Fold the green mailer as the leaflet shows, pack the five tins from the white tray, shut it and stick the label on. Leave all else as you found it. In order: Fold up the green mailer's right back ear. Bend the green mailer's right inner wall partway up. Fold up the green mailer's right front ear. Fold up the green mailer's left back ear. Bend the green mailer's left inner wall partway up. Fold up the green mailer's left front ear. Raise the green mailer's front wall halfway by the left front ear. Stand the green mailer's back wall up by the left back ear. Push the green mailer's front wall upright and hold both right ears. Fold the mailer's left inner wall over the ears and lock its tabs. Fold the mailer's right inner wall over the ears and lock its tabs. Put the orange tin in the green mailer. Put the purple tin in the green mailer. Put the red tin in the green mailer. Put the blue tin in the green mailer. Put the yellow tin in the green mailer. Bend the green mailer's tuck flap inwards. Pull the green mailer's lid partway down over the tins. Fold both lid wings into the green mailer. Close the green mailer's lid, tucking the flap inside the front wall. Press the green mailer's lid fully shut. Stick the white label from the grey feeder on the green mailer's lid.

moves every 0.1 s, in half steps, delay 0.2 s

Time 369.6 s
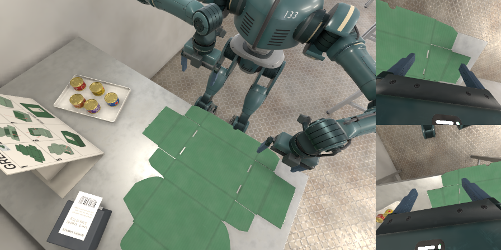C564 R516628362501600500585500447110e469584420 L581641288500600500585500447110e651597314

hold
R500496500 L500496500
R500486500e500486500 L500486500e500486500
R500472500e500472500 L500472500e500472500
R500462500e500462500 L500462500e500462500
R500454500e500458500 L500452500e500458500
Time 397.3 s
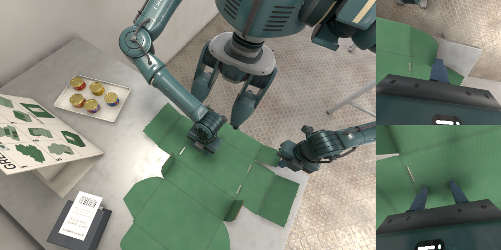C564 R521668305500600500582500443055e469590354 L593655289502600499582498443000e660572305

L441490536
L436510541e449518464
L431532544
L434552540
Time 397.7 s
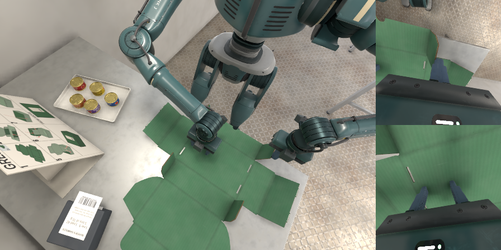C564 R521668305500600500582500443055e469590354 L584650295500600500582499443000e656574301

L443564536
L464560523
L483548511
L496512501
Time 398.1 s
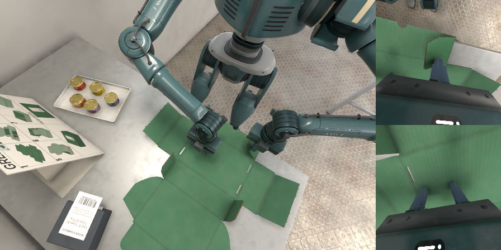C564 R521668305500600500582500443055e469590354 L569662305500600500582500443000e639585294

R498522502 L504478501
R498506502 L511452507
R501486496498502498500 L519438517
R520470476492502490500 L528446541
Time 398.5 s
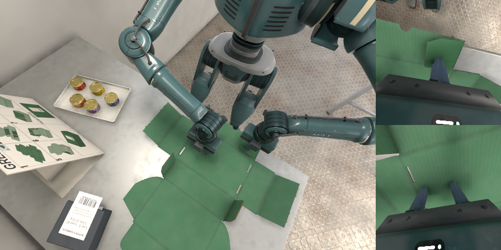C564 R521668305500600500582500443055e468590354 L569661306500600500582500443000e641584294

R543462454486500480485 L539466562
R559476439481500473500 L555488557e544484522
R569488431480500471476 L565506537
R571494428478500469500 L559522509
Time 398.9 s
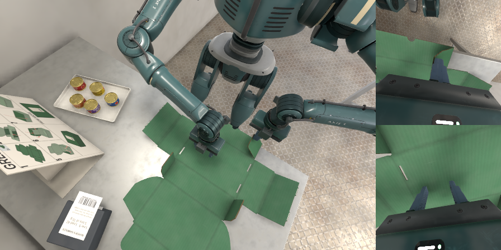C564 R527662298510599493582488443045e470590353 L576651316500600500582500443000e649580297

R571494430478500469478 L546534488
R566496433480500471500 L531534478
R558500441481500475483 L521528478
R537520463487500483500 L511516488
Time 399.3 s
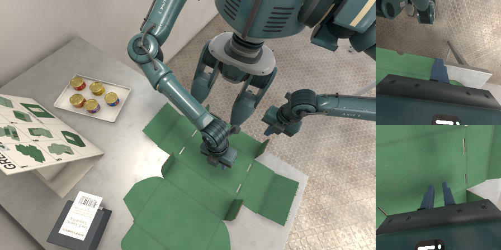C564 R540660285529594480577465446017e476593352 L587655317500600500582500443000e657577303

R516540483 L503506495
R508544494498500498500
R505536495
R502520498
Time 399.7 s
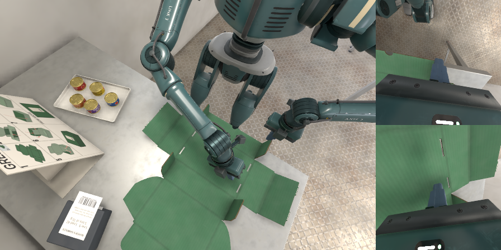C564 R548664276541587472571451450000e483598351 L590659315500600500582500443000e660577305

R500518502
hold
hold
hold
